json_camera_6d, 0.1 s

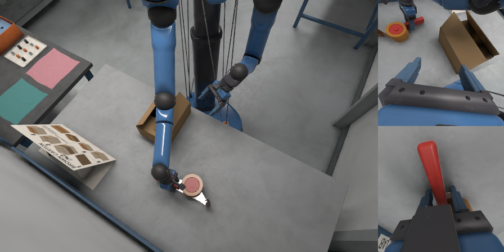R -75 302 1212, 21 47 86, 35 -86 38, 46. L 87 -100 1154, -60 61 53, -46 -79 40, 94. Base. Camera 1239, -5 -43 -90
{"right": {"position": [-0.075, 0.302, 1.212], "rotation": [-0.912, -0.217, 0.348, 0.349, -0.855, 0.382], "gripper": 0.046}, "left": {"position": [0.087, -0.100, 1.154], "rotation": [-0.660, 0.003, -0.751, -0.458, -0.794, 0.399], "gripper": 0.094}, "base": [0.000, 0.000, 0.000]}

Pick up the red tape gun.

{"right": {"position": [-0.074, 0.301, 1.212], "rotation": [-0.909, -0.224, 0.351, 0.357, -0.853, 0.380], "gripper": 0.006}, "left": {"position": [0.087, -0.100, 1.154], "rotation": [-0.660, 0.003, -0.752, -0.458, -0.794, 0.399], "gripper": 0.094}, "base": [0.000, 0.000, 0.000]}
